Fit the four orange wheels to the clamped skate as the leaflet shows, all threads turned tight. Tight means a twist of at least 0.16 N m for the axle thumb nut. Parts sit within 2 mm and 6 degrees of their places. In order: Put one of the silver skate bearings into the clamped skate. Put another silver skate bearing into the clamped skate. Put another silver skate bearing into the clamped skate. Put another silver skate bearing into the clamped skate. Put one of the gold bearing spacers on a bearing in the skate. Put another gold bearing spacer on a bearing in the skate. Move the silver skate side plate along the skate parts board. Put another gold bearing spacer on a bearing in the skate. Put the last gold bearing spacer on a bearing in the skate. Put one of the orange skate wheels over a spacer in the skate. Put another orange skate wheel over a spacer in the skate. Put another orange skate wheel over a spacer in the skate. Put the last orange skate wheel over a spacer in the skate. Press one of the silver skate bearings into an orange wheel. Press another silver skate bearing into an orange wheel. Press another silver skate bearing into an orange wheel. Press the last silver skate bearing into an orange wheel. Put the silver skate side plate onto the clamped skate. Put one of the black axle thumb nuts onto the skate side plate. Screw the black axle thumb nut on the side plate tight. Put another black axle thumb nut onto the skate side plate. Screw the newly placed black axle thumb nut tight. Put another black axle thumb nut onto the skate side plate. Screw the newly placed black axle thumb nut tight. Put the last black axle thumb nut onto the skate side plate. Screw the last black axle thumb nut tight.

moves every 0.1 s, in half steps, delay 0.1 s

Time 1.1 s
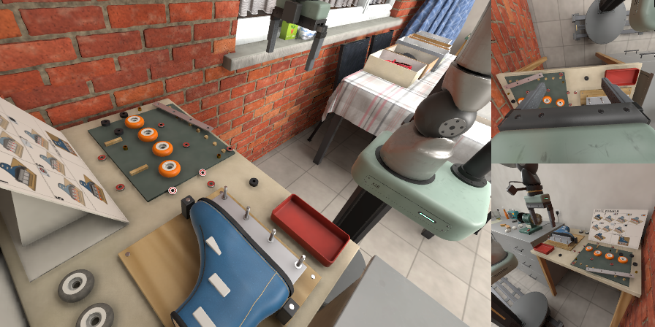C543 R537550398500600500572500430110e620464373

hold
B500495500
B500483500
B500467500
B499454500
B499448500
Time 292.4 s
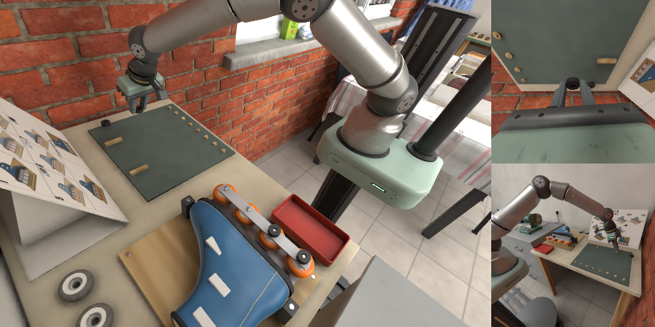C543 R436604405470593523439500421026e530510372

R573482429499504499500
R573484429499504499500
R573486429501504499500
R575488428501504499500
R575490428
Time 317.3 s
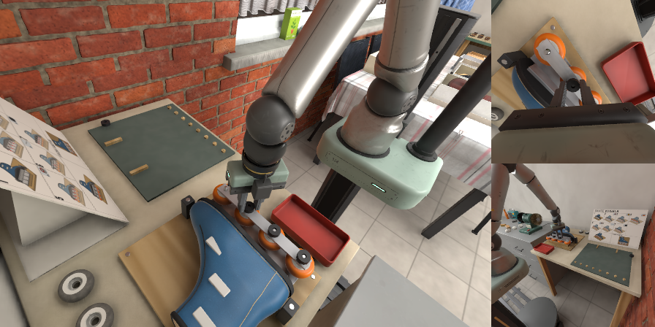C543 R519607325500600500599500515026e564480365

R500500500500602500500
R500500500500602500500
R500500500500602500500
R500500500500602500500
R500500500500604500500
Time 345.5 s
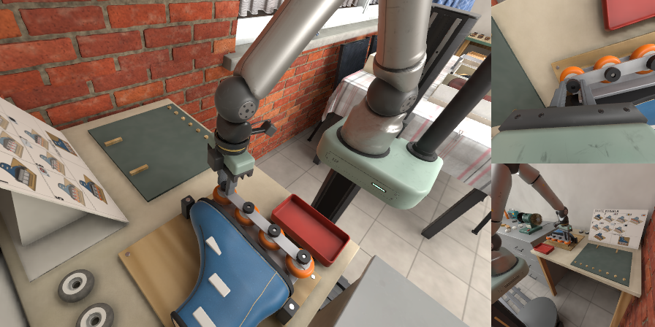C543 R506607339500600500547500412026e560482367

R499498499500604500500
R499498499500602500500
R499498499501602501500e513500479
R499498499501602501500
R499498499499602501500
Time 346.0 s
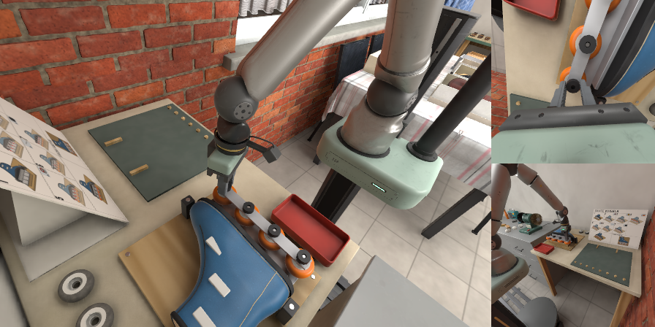C543 R506607339500600500453500412026e563482360

R499498499499604501500
R499498499500604500500
R499498499500602500500
R499498499500602500500
R499498499500602500500
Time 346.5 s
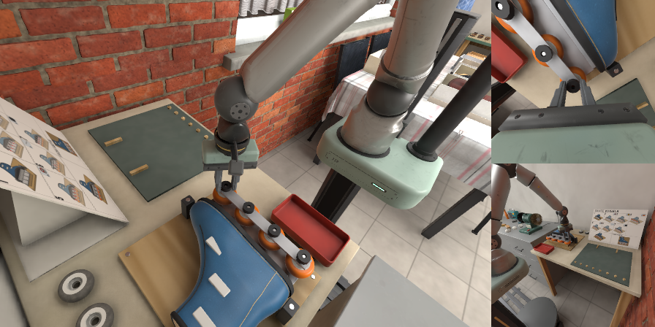C543 R506607339500600500401500490026e567483352

R499498499500602500500
R499498499500604500500
R499498499501602501500
R499498499501586501500
R499498499500562500510
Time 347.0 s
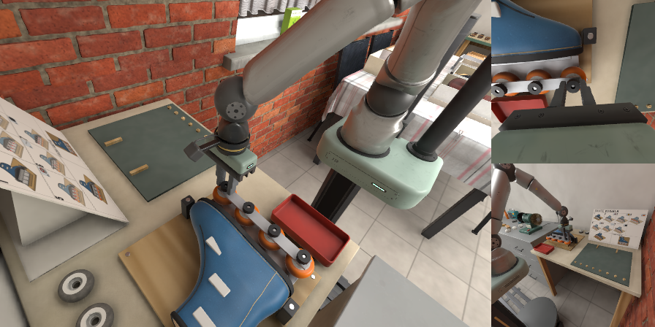C543 R506607339500600500436500576026e572487343

R499498499500512500509
R501500501500458500500
R501500501500422500500
R501500501500404500500
R500500500500398500500
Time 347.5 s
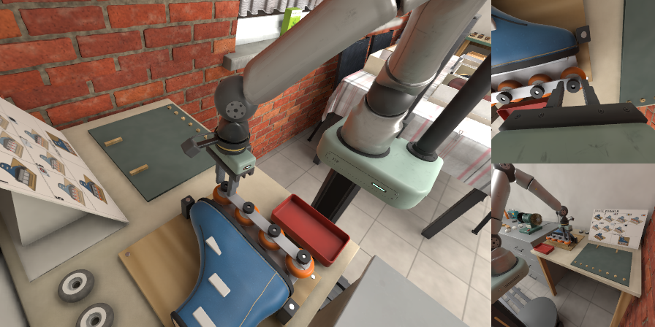C543 R506607339500600500432500573035e572486343

R500500500500398500500
R500500500500398500500
R500500500500398500500
R500500500500396500500
R500500500500398500500
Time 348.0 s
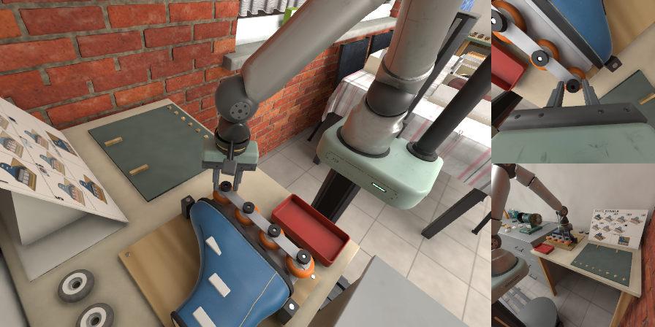C543 R506607338500600500401500484035e568483352

R500500500500398500500
R500500500500398500500
R500500500500398500500
R500500500500398500500
R500500500501396499500
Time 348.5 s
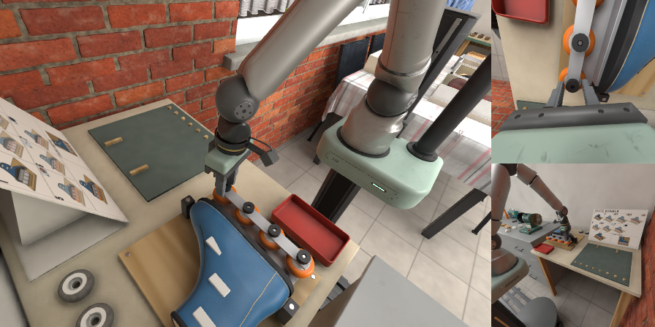C543 R506607338499600500458500409035e564482360

R500500500501398499500
R500500500500398500500
R500500500500398500500
R500500500500398500500
R500502500500398500500
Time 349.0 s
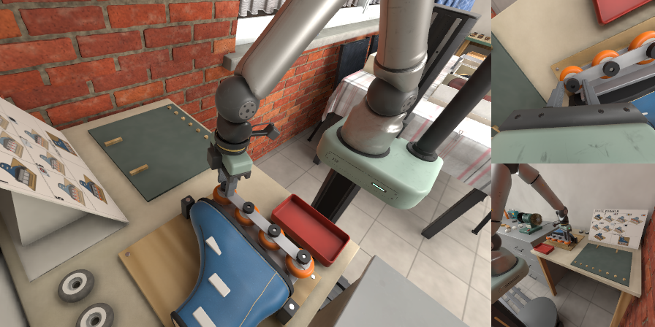C543 R506607338500600500552501414035e560481368

R501500501500398500500
R500500500501398499500
R500500500501398499500
R500500500500396500500
R501500501500398500500e482506538
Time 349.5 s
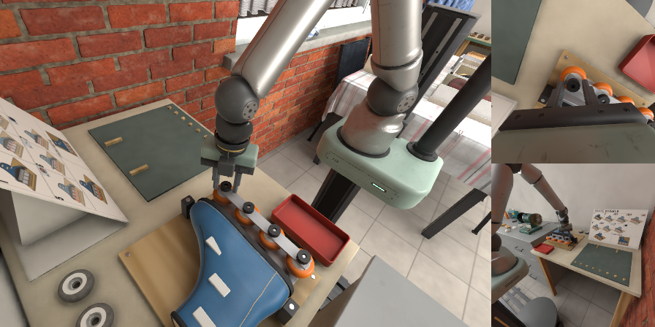C543 R505607338500600501600500494035e555482375

R500500500500398500500
R499500501499398499500
R500500500500398500500
R500500500500398500500
R501502499500398500500
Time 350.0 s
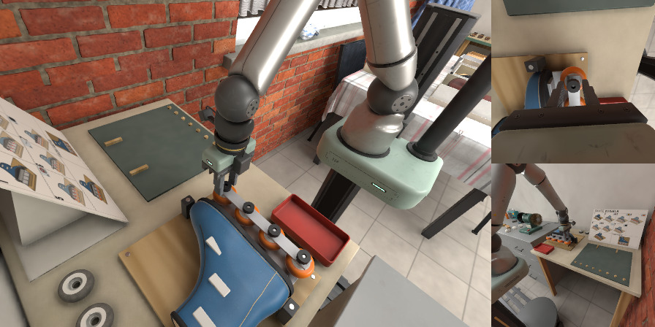C543 R505607339500600500560500580035e551484385

R500500500500398500500
R500500500500398500500
R499500501500396500500
R500500500501400499500
R500500500500414500500
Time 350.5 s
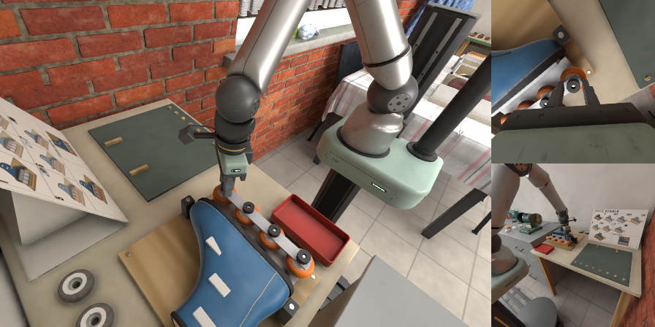C543 R505607338500600500468500595035e546488394

R500502500500432500500
R500500500500462500500
R500500500500488500500
hold
hold
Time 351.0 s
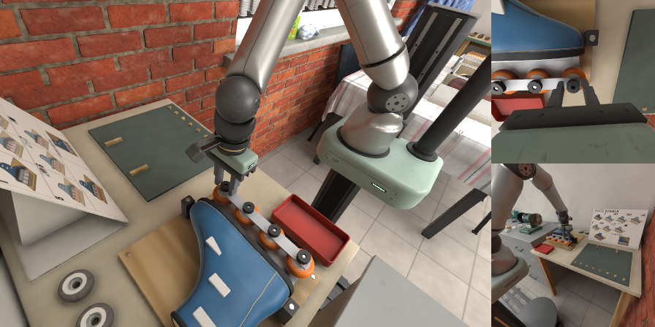C543 R505607338499600500425499566035e543491398

hold
hold
R500500500500528500487
R500500500500558500500
R499500499500580500500
R499500499500594500500
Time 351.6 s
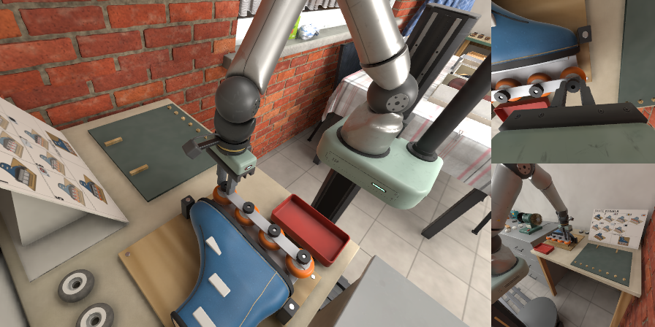C543 R506607339500600500441500581025e544490396

R499500499500602500500
R499500499500604500500
R499500499500602500500
R499500499499602501500
R499498499501602501500
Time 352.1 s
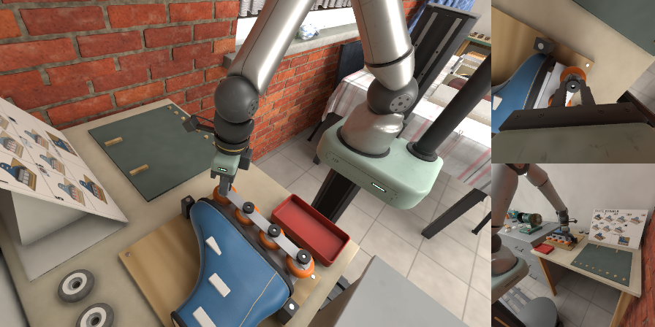C543 R506607339500600500531500595025e549485387

R499498499501602501500
R499498499499604501500
R499498499499604501500
R499498499500602500500
R499498499500602500500
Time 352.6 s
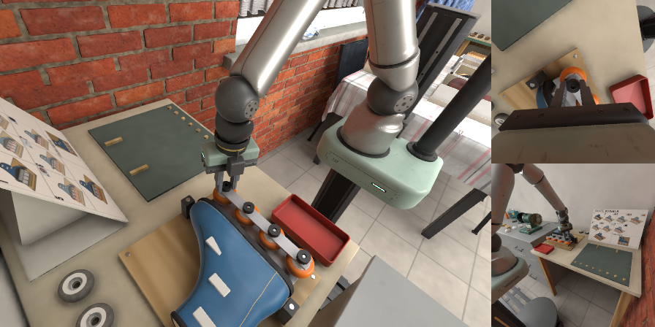C543 R506607339500600500596500527025e554483379

R499498499500602500500
R499498499500602500500
R499498499500604500500
R499498499501604501500
R499498499501602501500
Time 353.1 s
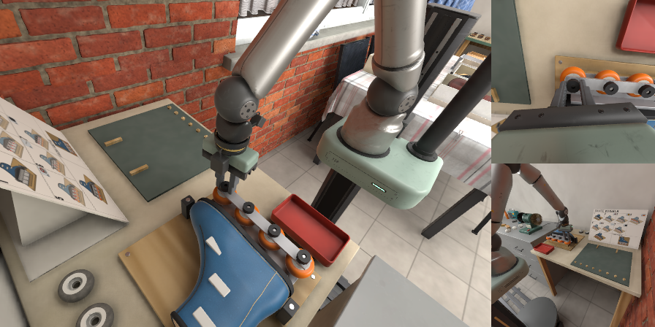C543 R506607339500600500577500436025e558482371

R499498499500602500500
R499498499499602501500
R499498499499602501500
R499498499500604500500
R499498499500602500500
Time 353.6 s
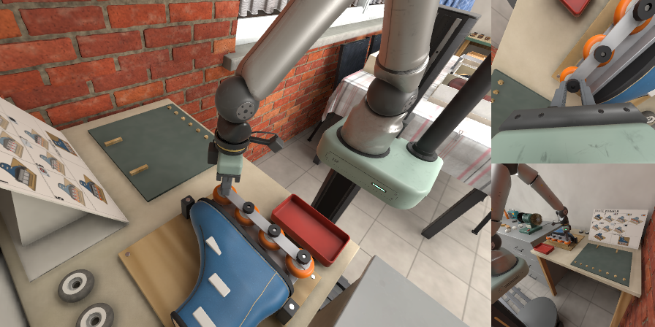C543 R506607339500600500490500400025e562482363

R499498499500602500500
R499498499500602500500
R499498499500602500500e514502477
R499498499500602500500
R499498499501604501500
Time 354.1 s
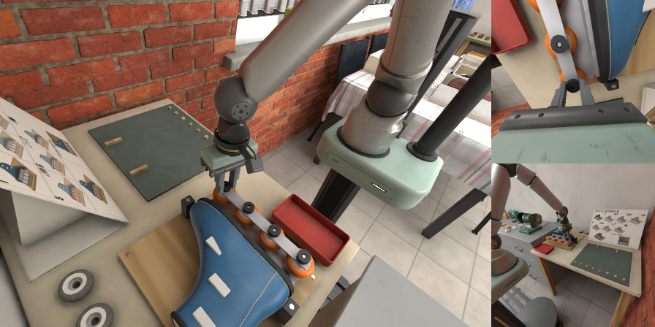C543 R506607339500600500412500453025e566483355

R499498499501604501500
R499498499500602500500
R499498499499602501500
R499498499500602503500
R499498499500600500500
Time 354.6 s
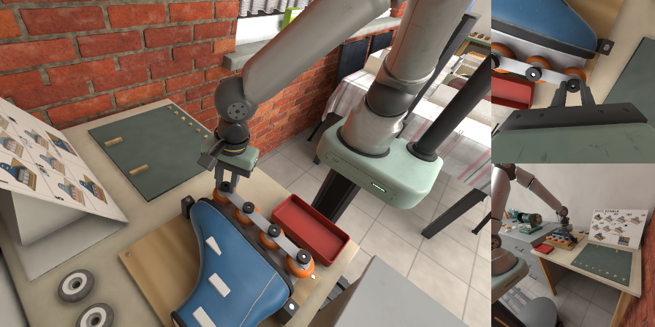C543 R506607339500600500411500546025e570485346

R499498499500588500500
R499498499500564500510
R499498499500510500500
R499498499500458500500
R499498499500422500500
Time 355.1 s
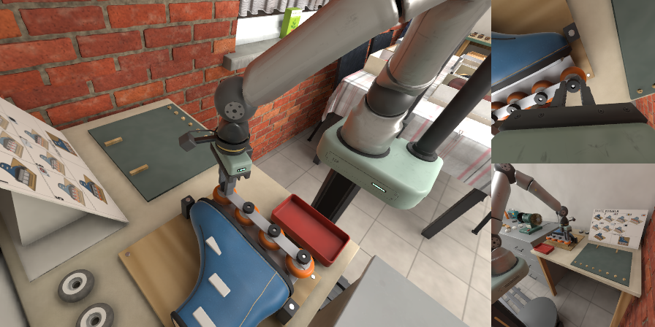C543 R506607339500600500455500589025e573488340

R499498499500402500500
R501500501500396500500
R501500501500396500500
R501500501500398500500
R500500500500398500500
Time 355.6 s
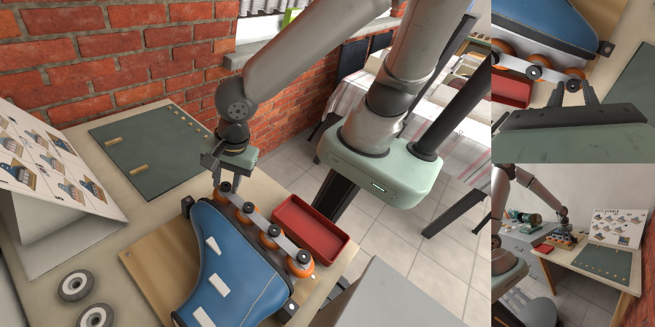C543 R505607338500600500403500523035e569485348

R500500500500398500500
R500500500500396500500
R500500500500396500500
R500500500501398499500
R500500500501398499500
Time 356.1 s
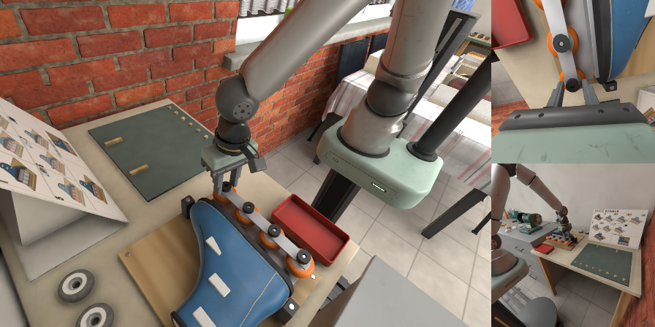C543 R505607338499600500427500432035e565482357

R500500500499398499500
R500500500499398499500
R500500500500398500500
R500500500500398500500
R501500501500398500500
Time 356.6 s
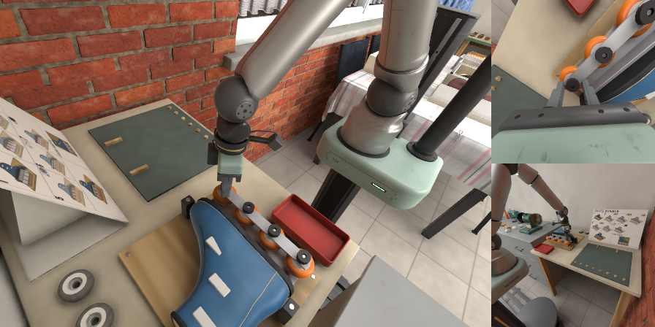C543 R505607338500600500515500401035e561482365

R500500500500398500500e483500534
R500500500500398500500
R500500500500398500500
R500500500500398500500
R500500500500398500500
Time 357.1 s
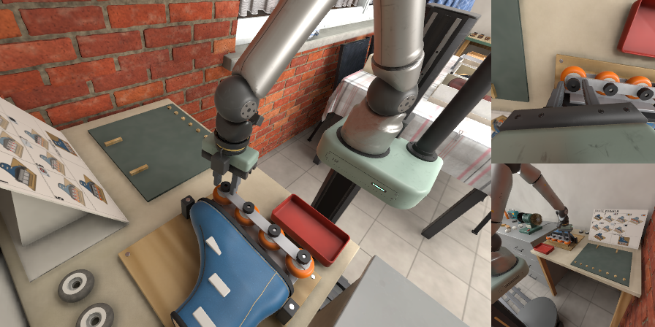C543 R505607338500600500590500457035e557482373

R500500500500398500500
R500500500500398500500
R500500500500396500500
R500500500500398500500
R500500500500398500500
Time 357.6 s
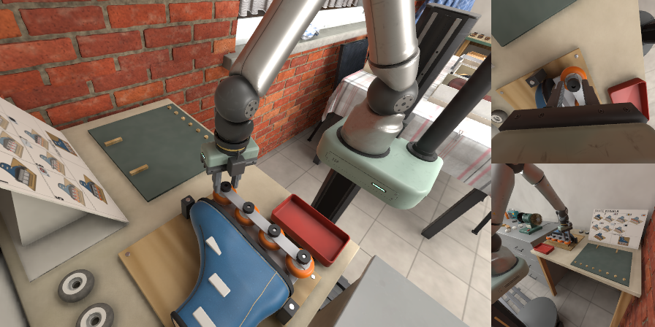C543 R505607338500600500586500551035e553483381

R500500500500398500500
R500502500500398500500
R500502500500396500500
R501500501500396500500
R500500500500398500500
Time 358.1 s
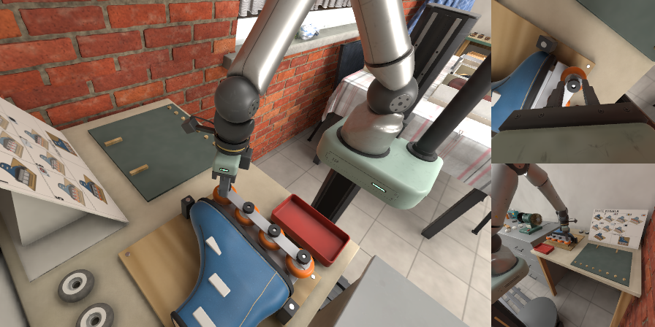C543 R505607338500600500506500600035e548486389

R500500500500402500500
R500500500500414500500
R500500500500432500500
R500500500500460500500
hold
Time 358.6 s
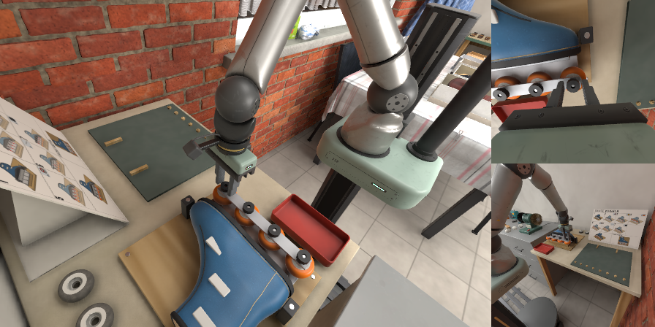C543 R506607338500600500429500571035e543490397

hold
hold
R500502500500528500487
R500500500500558500500
R500500500500582500500e513488479
